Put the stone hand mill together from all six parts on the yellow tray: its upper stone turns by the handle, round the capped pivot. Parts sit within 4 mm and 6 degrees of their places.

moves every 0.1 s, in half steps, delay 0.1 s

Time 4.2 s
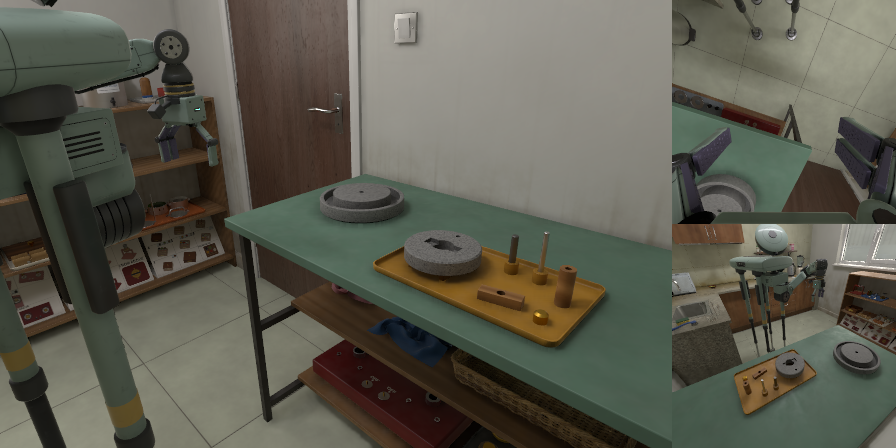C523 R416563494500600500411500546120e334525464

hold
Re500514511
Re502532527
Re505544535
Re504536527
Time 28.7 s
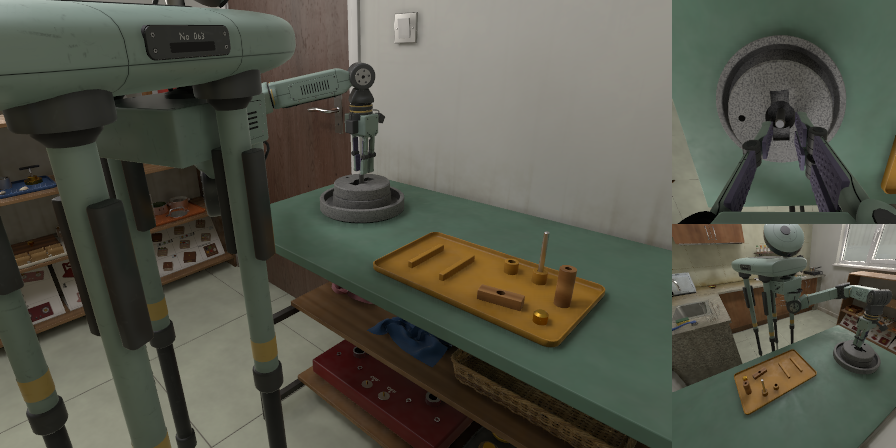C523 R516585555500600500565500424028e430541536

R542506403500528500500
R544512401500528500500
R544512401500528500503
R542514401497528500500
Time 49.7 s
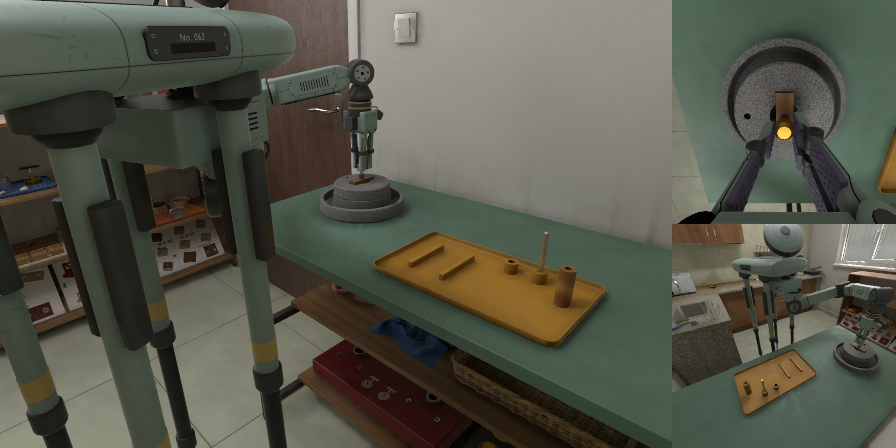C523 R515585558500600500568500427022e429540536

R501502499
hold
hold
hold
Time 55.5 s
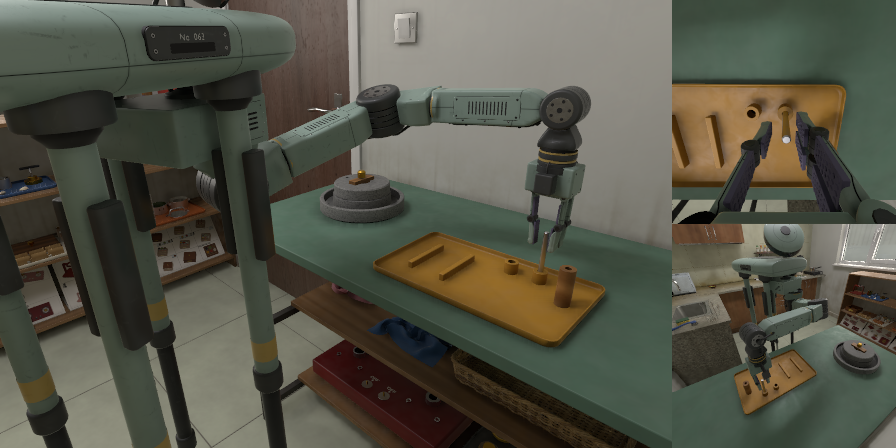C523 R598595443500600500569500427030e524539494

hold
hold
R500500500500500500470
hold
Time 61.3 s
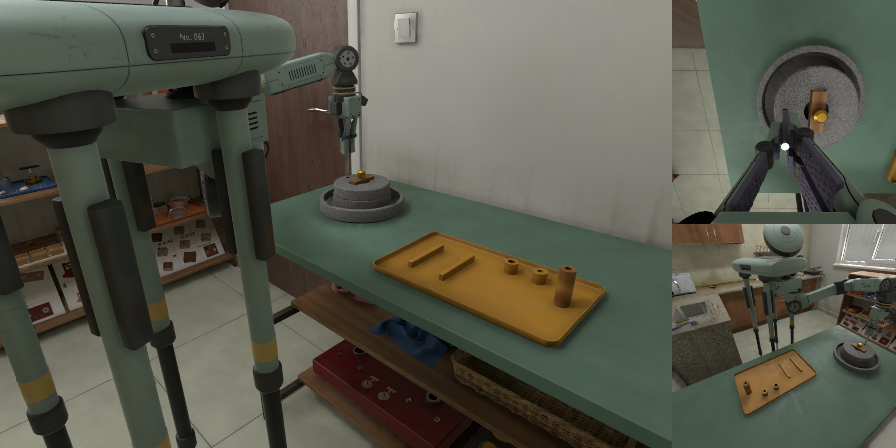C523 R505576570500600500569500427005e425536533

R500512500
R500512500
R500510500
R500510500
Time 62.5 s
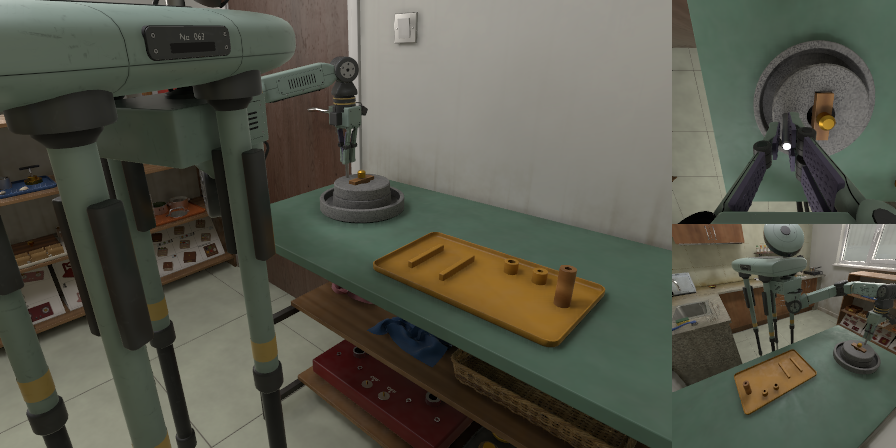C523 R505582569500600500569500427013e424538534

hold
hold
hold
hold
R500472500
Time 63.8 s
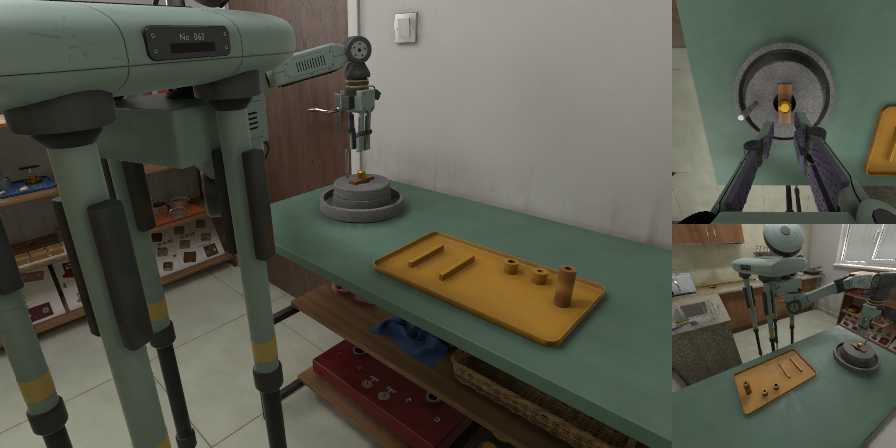C523 R515570554500600500569500427026e430530532

R559510409500500500503
R559510409
R559512409
R559512409
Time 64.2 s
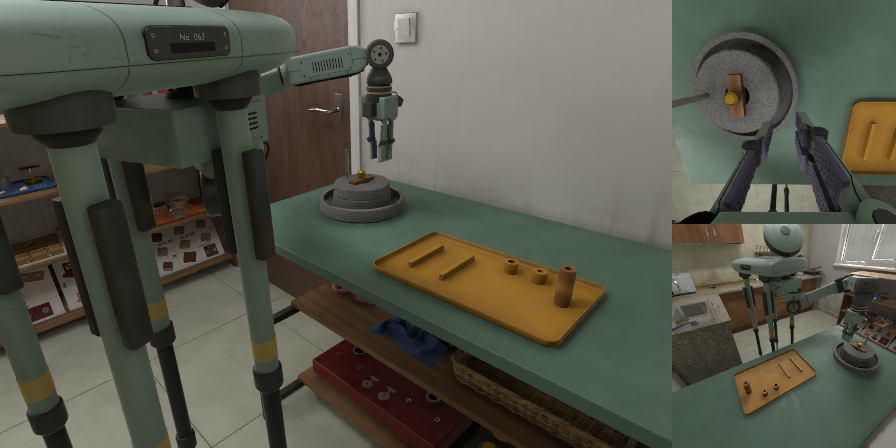C523 R528573534500600501569501427029e439527533

R559512409499500499503e567506504
R557510408e571510502
R557510410e574506497
R559510409e583520498
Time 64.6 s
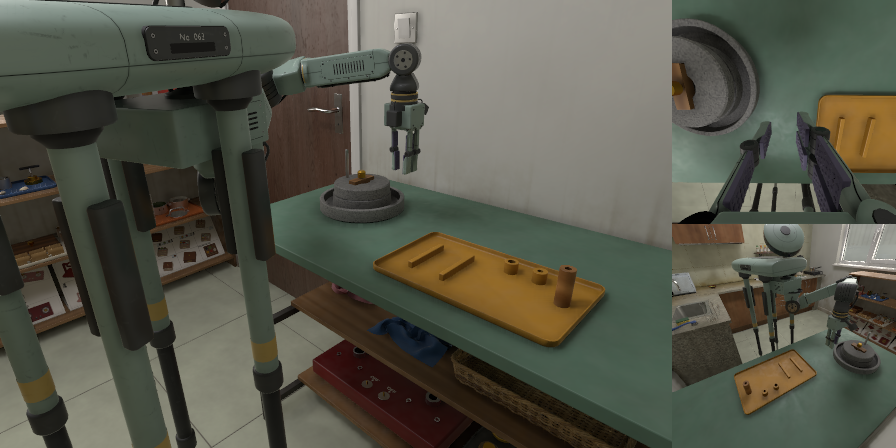C523 R541575514500600501569501427032e454527533

R559512409499500499503e586520492
R559512409e586506481
R559510409
R559510406
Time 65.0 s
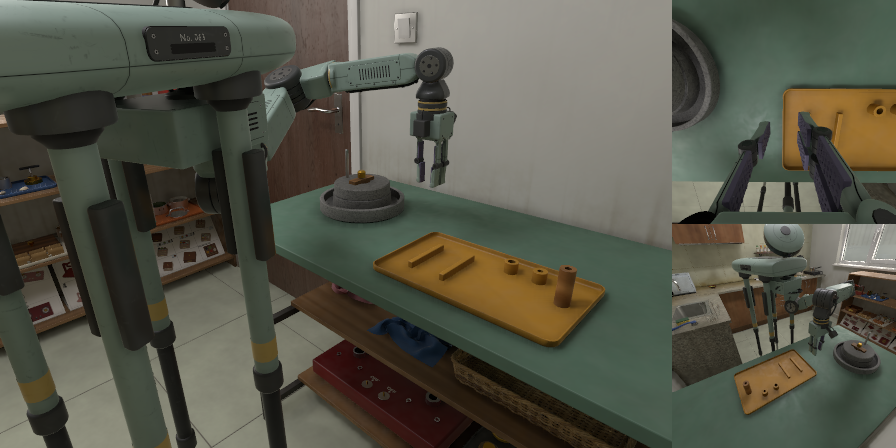C523 R554578495500600500569500427035e472529531

R559512406500500500504
R559510409
R560510408e584514454
R557512410499500499500e579520454
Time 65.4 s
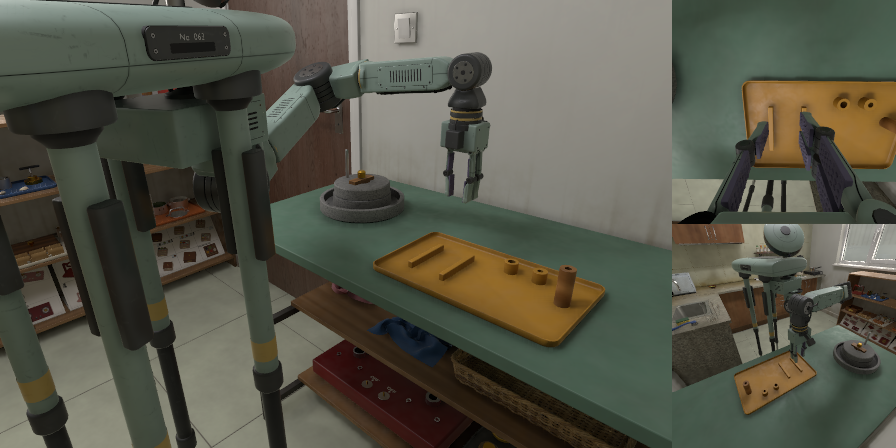C523 R567580474499600501569501427039e491528522

R559512409499500499503e579514443
R559510409
R559512406
R557512410
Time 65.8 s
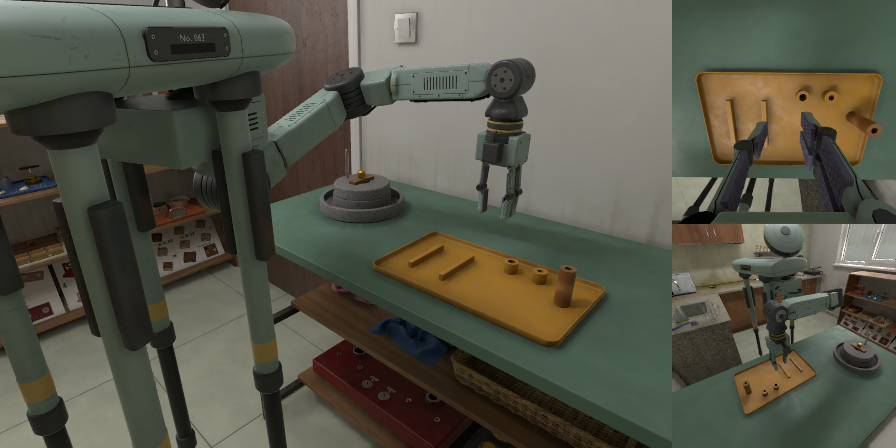C523 R580582455499600500569501427042e509531509

R559510412499500499503
R560512410
R559514412
R547516426
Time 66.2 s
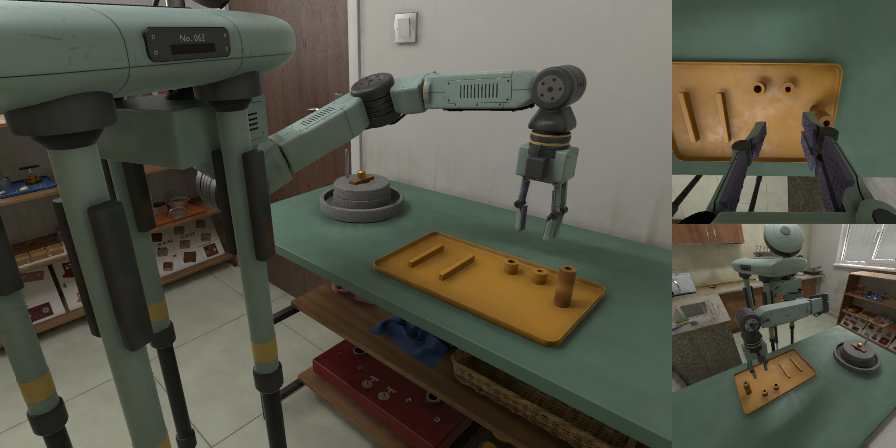C523 R594585433499600500569501428045e526534486

R536518446
R521520470
R510520487
R504516499
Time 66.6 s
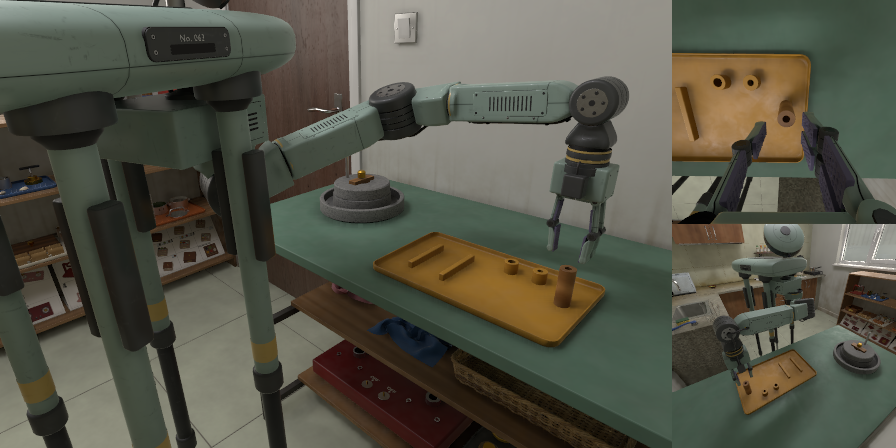C523 R600589423499600500569501428045e530537478

R501510501
hold
R500502500
hold
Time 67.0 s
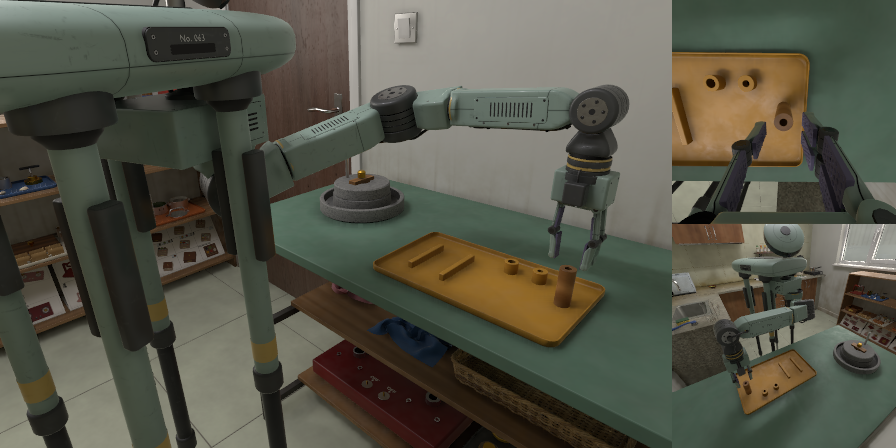C523 R601591422500600500569500428045e530538478

hold
R499522501
R500546503
R500560503
R499558501
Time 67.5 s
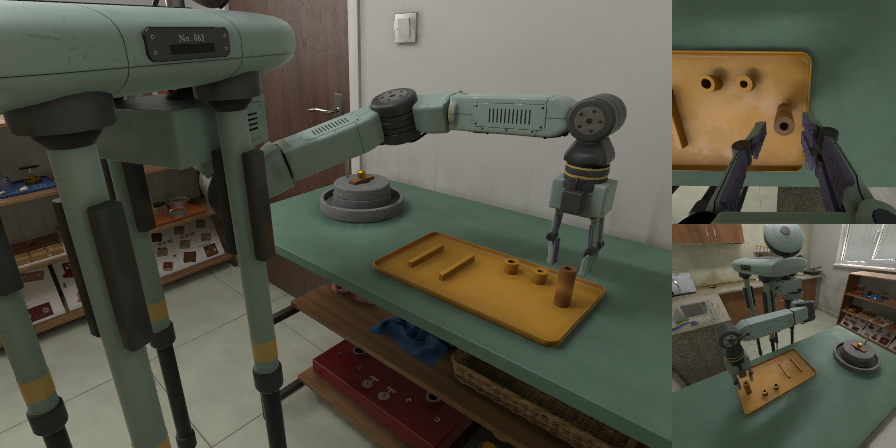C523 R601596423500600500569500427045e531540479

R500548500
R500532500
R500518500
hold
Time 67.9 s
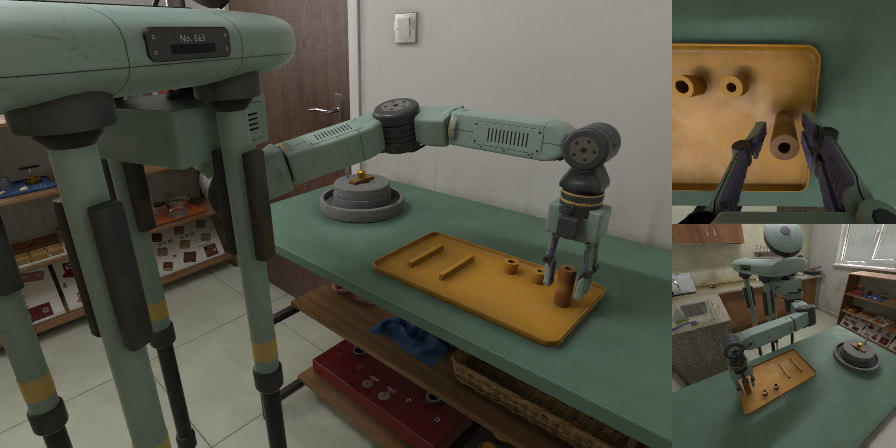C523 R601606423499600500569500427045e532545480

hold
R500500500500502500471
hold
hold
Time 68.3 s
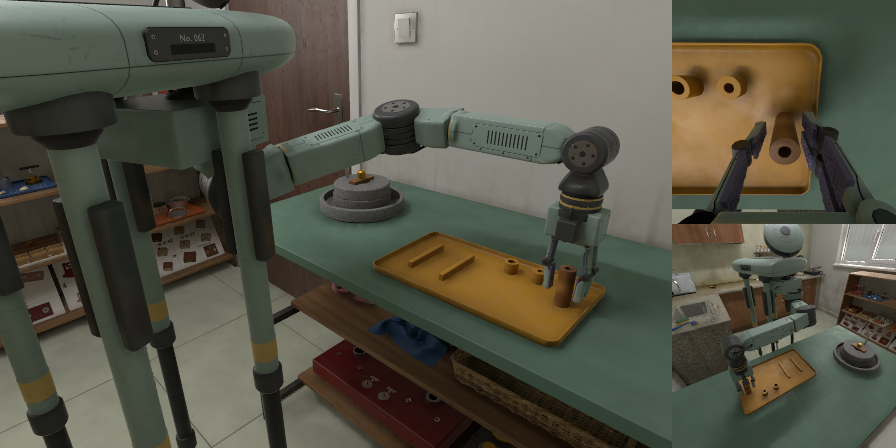C523 R601607423500600500568500427041e532545481

hold
hold
hold
hold
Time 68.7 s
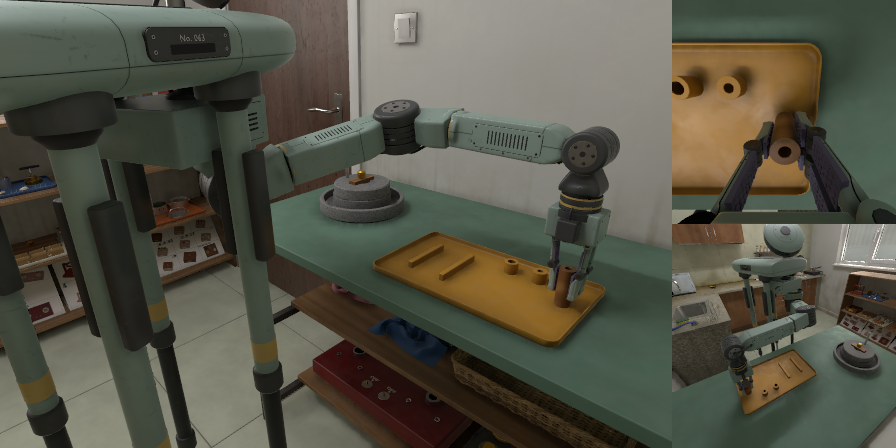C523 R601607423500600500568500427025e532545481

hold
hold
hold
hold
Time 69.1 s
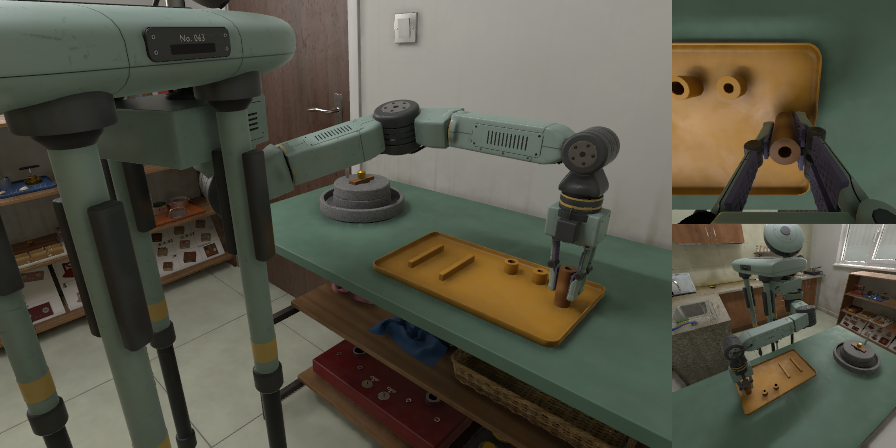C523 R601607423500600500568500427025e532545481

hold
R493474513
R482450530
R464446554
R451460575
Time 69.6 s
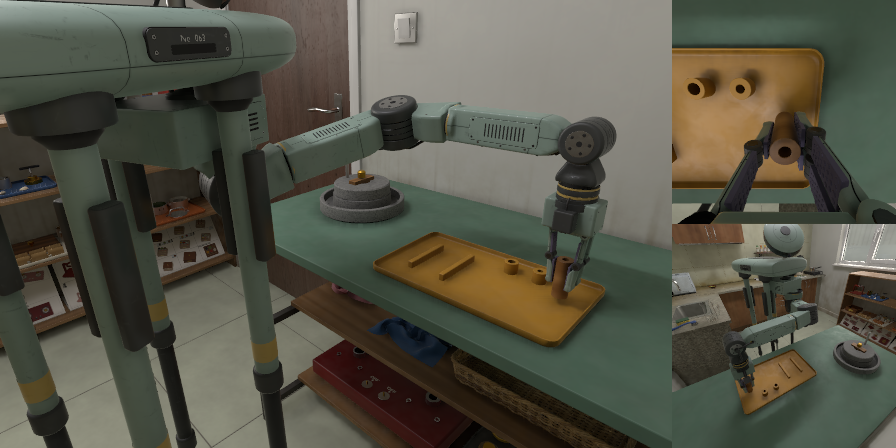C523 R599602425500600500568500427025e530542484

R446470587
R443474590
R440476592
R441476591e431486576
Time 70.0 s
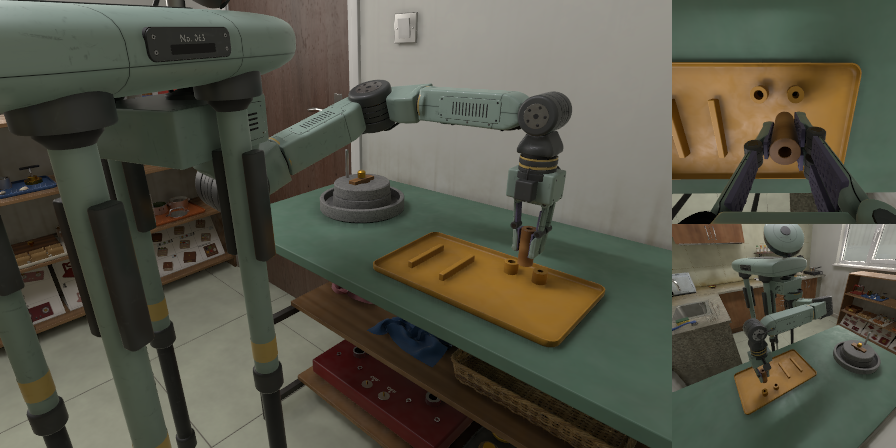C523 R586594445501600500568499427025e514535505

R443476592e428488570
R443476592e424490566
R443476590e424492557
R441476591e423494553
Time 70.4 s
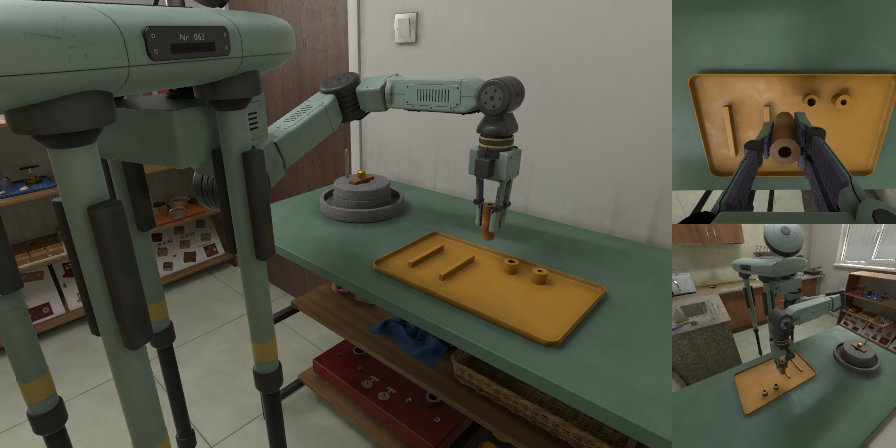C523 R575589462500600500568499427025e502533516

R443476590501500501500
R441476591
R441476591
R443476592
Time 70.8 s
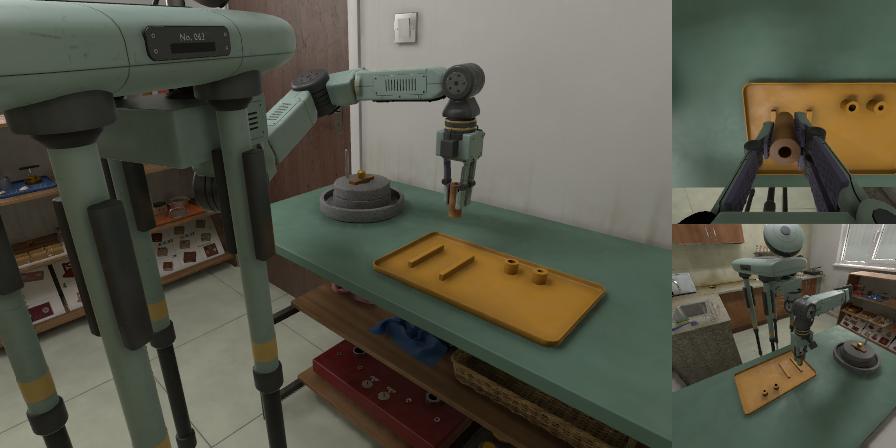C523 R562584482500600500568500427025e484531527

R443476590
R441476591
R444476588
R444476588e429510515
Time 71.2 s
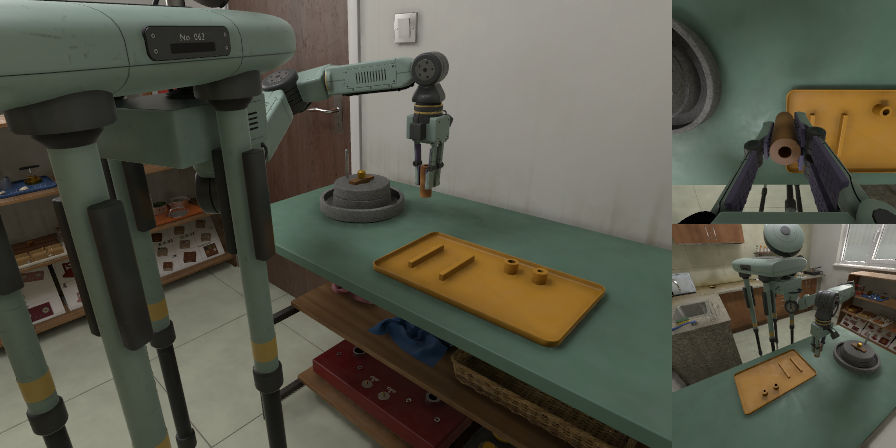C523 R549579502500600500568500427025e465531533

R441476591
R443478590
R444476591
R444476588
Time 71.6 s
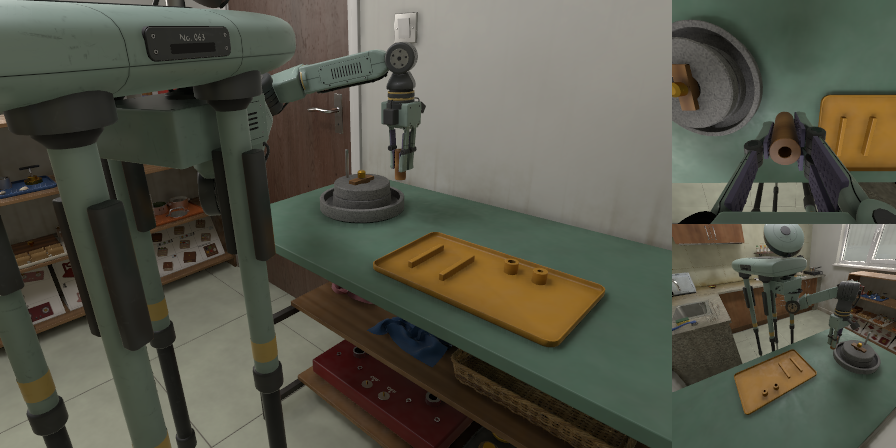C523 R536573521500600500568500427025e450533536

R444476588
R443476590
R444478588
R443476590e457480486
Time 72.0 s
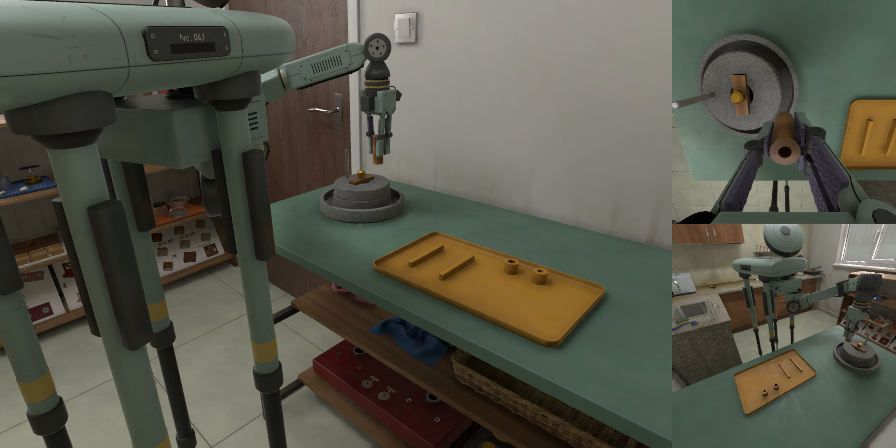C523 R524568540500600500568500427025e438534535

R444476588e463474483
R446476587
R453484574
R462494558
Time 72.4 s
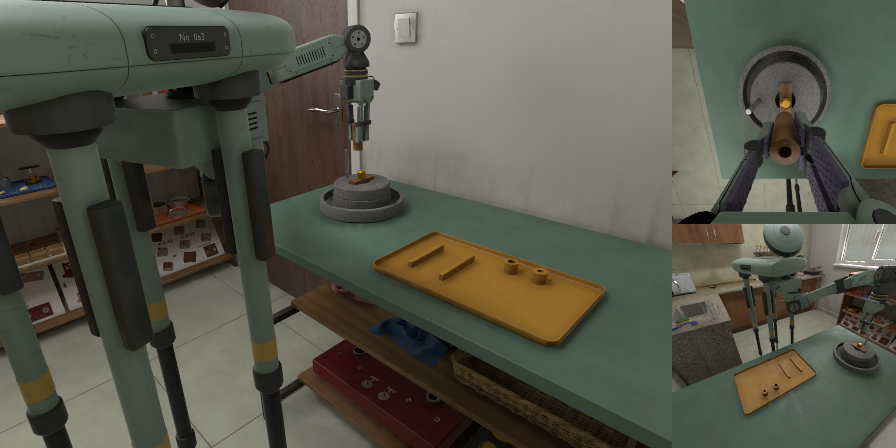C523 R511563559500600499568499427025e430531533

R476502538
R486508523
R493512510
R497510503
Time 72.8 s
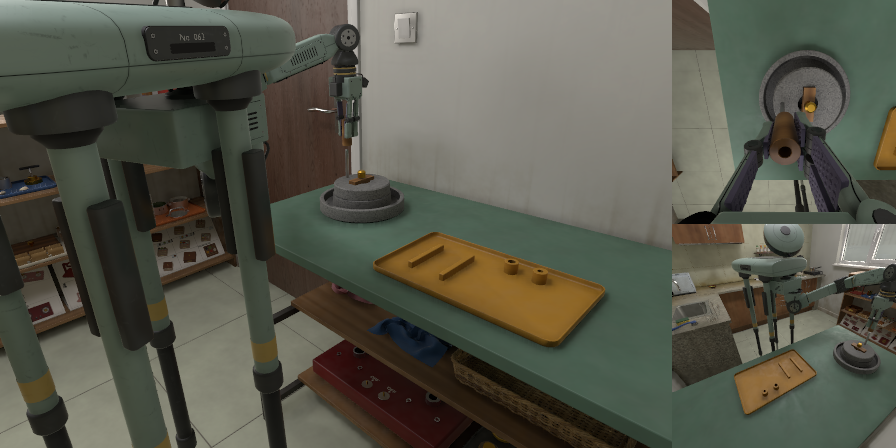C523 R505563569500600500568500427025e428532533

R500504500
hold
hold
R501502499
R500506500
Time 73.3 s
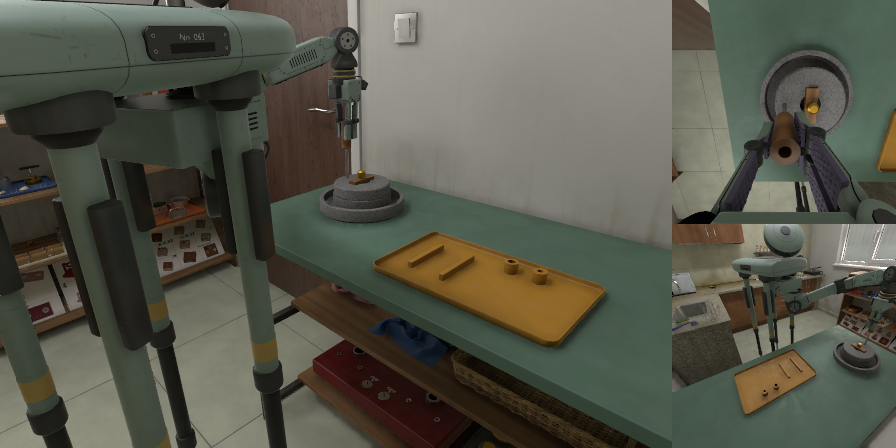C523 R505564569500600500568500427025e428532533

R501508501
R501508501
R500508500
R500508500
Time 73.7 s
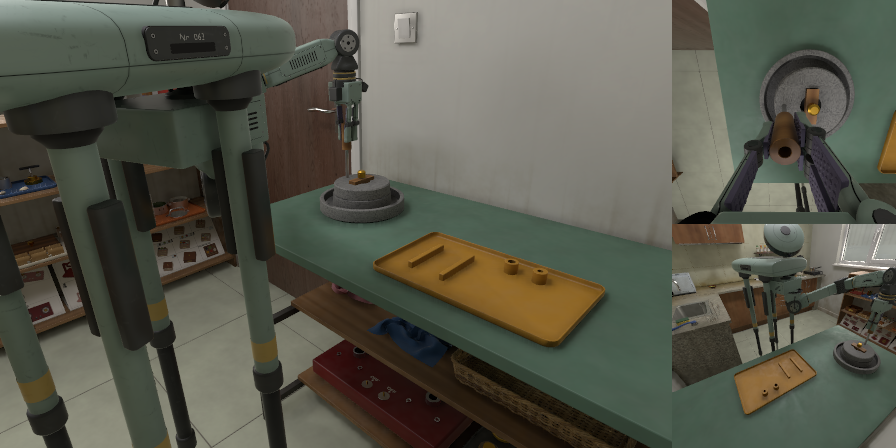C523 R505566569500600500568500427025e428533533

R500508500
R500508500
R500506500
hold
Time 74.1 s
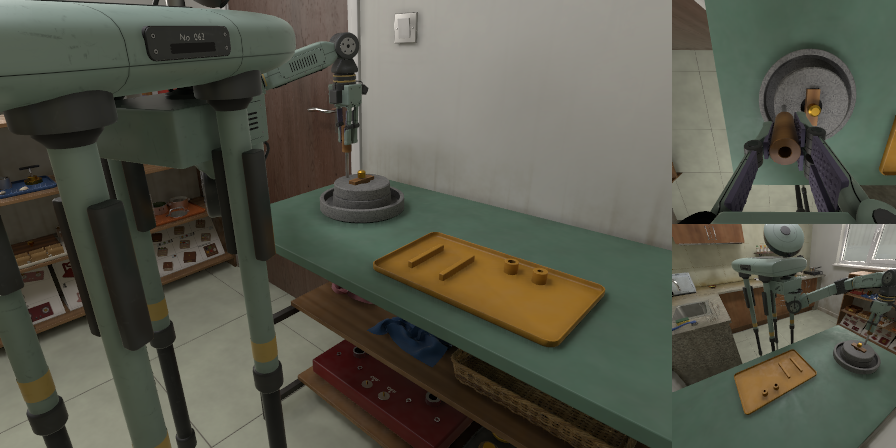C523 R505568569500600500568500427025e427534533

hold
hold
R500526500
R500550500
R499562501
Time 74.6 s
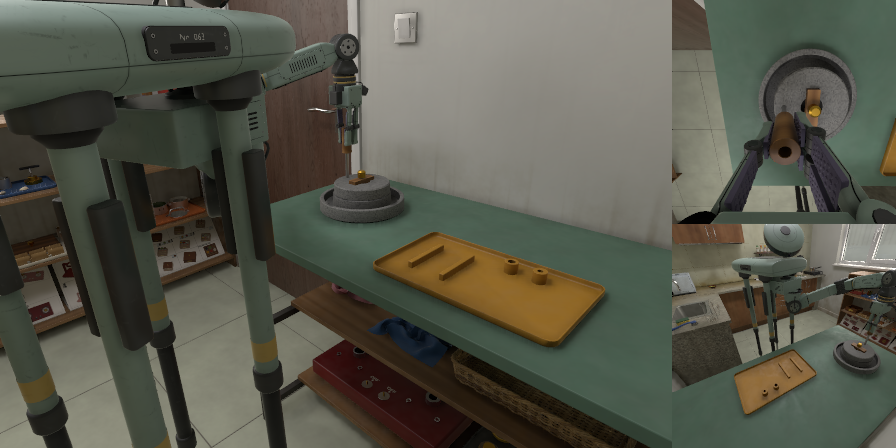C523 R505570569500600500568500427025e427535533

R500560500
R500554500
R500544500
R500532500
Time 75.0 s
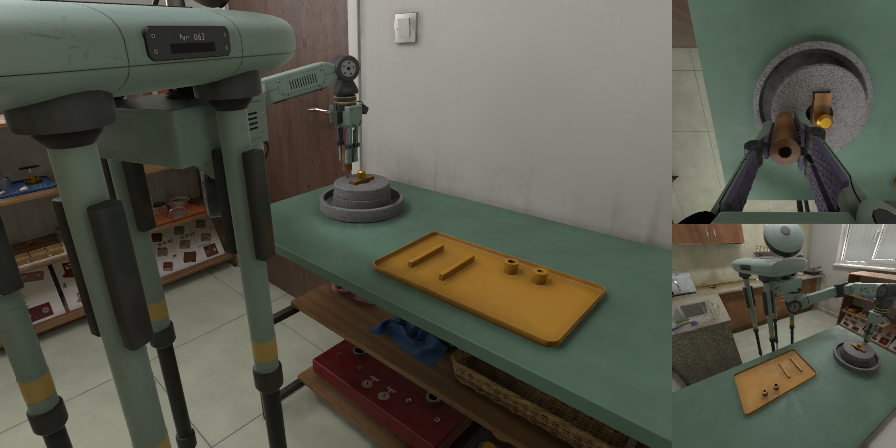C523 R505583569500600500568500427025e424541535

R499518499500500500515
R499508499
R500502500
hold
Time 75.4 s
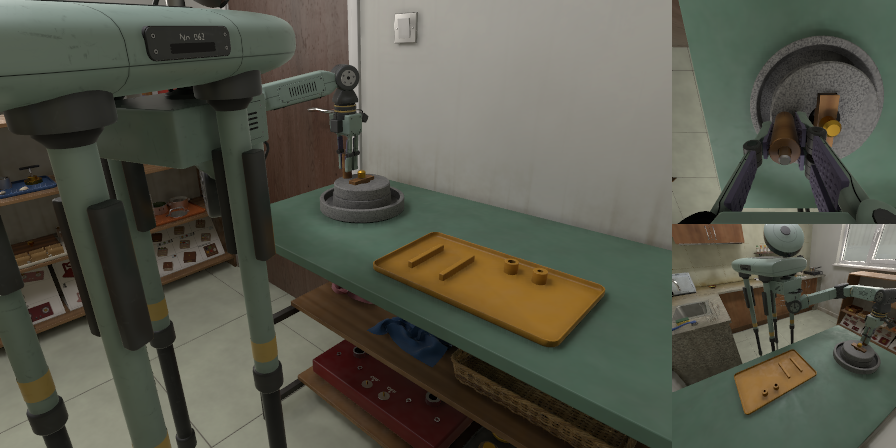C523 R505587569500600500568500427029e423543535

hold
hold
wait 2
R500468500500500500507
R500436500500500500515
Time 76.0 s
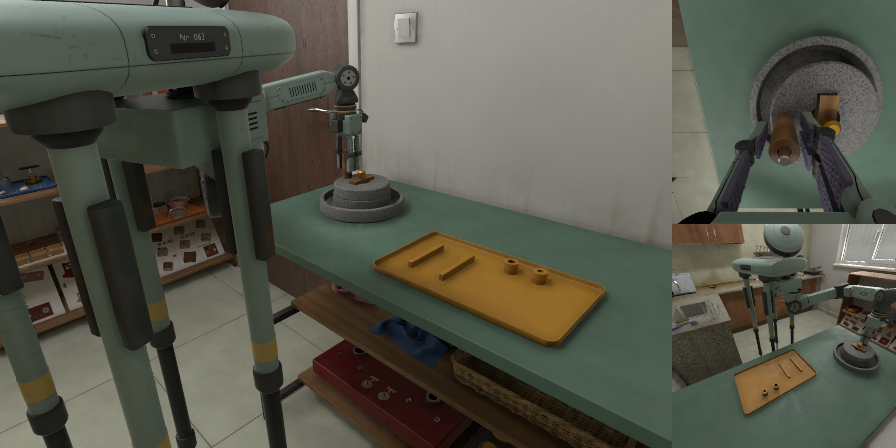C523 R505587569500600500568500427040e423543535

R497420494
R494422486500500500516
R478440456
R463458424500500500510
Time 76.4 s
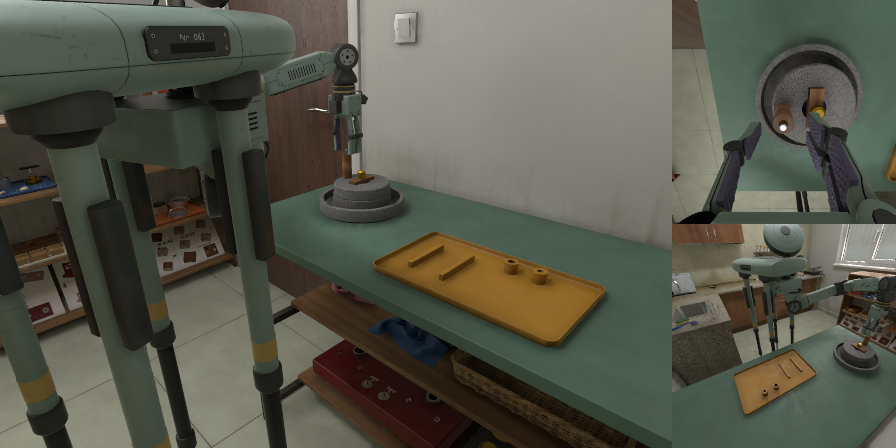C523 R505572568500600500568500427061e425536533

R454476407e438492475
R453486403499500501511
R454490404
R457492413497498500506
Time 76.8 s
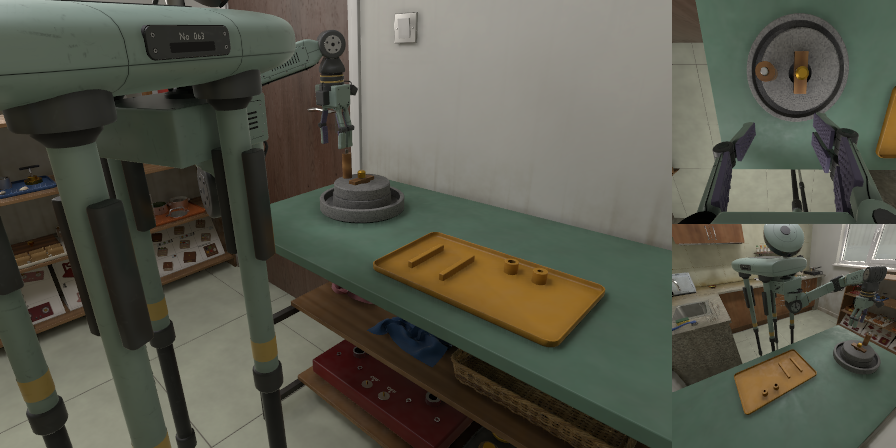C523 R496566549500600501568501427074e413532527

R465494432
R478496456
R491498477
hold
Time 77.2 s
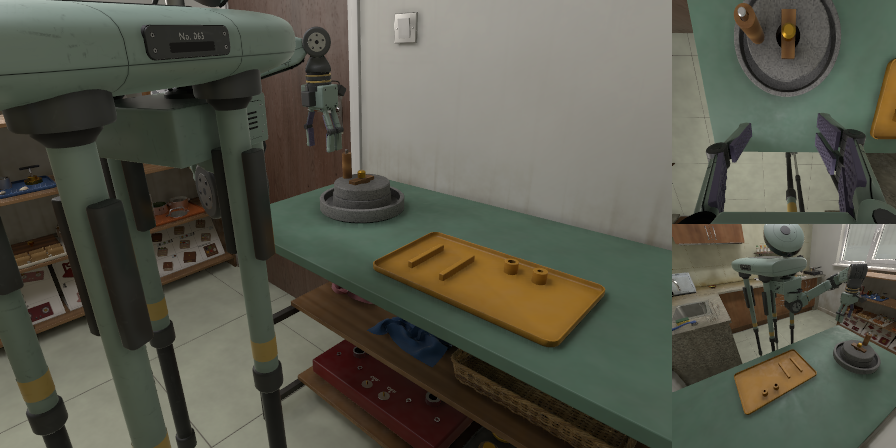C523 R489564535500600501569500428080e404531522

R500502500
hold
hold
hold
